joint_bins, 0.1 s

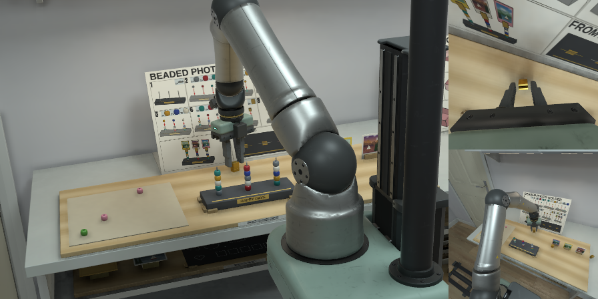R joints 71 44 -21 93 20 47 -35, 85 -561 44, 0 0 -100, -91 -41 0, 31. Torso joints 492. Base. Camera 416 990 682, -18 -92 -36, -97 22 -6

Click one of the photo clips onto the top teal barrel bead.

128 129 129 128 128 127 128 63 128 128 128 128
